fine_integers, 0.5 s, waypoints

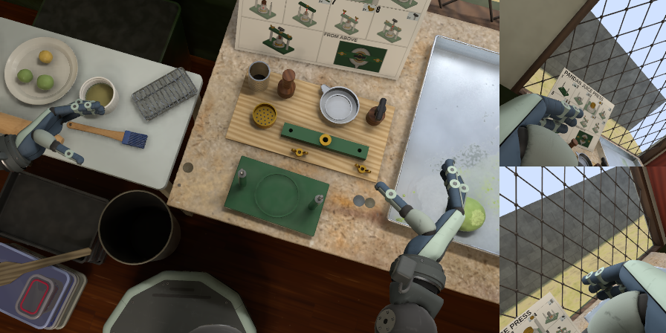R 400 -442 480, 91 33 -27, 34 -94 -2, 81, tips 13 -10 103, 18 89 104, 3 90 105, -11 90 102. L 482 60 350, -13 -99 5, -98 14 12, 81, tips 13 10 103, 18 -89 104, 3 -89 105, -11 -90 102. Base. Camera 266 -221 1093, 22 1 -98, 4 -100 0
39954,-44203,47965,-23071,-3827,-17491,8060,1251,-1032,10330,1776,8896,10428,329,8961,10529,-1056,8988,10219,48218,5975,34963,11361,-11506,10362,8060,1260,1027,10332,1776,-8898,10428,332,-8947,10526,-1057,-9014,10208,0,0,0

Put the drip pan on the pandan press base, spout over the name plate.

40085,-43948,47974,-23071,-3827,-17491,8060,1251,-1032,10330,1776,8896,10428,329,8961,10529,-1056,8988,10219,48324,6199,34947,11361,-11506,10362,8060,1260,1027,10332,1776,-8898,10428,332,-8947,10526,-1057,-9014,10208,-719,-1551,480
